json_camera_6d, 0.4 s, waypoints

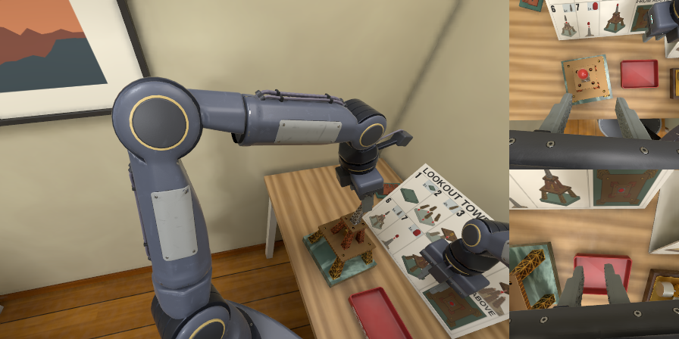R 445 287 587, 0 71 71, 37 66 -66, 26. L 253 63 549, 34 63 69, 12 70 -70, 57. Base. Camera 801, 0 -71 -71
{"right": {"position": [0.445, 0.287, 0.587], "rotation": [0.931, -0.259, 0.259, 0.366, 0.658, -0.658], "gripper": 0.026}, "left": {"position": [0.253, 0.063, 0.549], "rotation": [0.931, -0.323, -0.167, 0.119, 0.704, -0.700], "gripper": 0.057}, "base": [0.000, 0.000, 0.000]}

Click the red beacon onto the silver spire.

{"right": {"position": [0.445, 0.287, 0.587], "rotation": [0.931, -0.260, 0.257, 0.366, 0.657, -0.659], "gripper": 0.026}, "left": {"position": [0.183, 0.090, 0.512], "rotation": [0.933, -0.321, -0.164, 0.118, 0.702, -0.702], "gripper": 0.070}, "base": [0.000, 0.000, 0.000]}
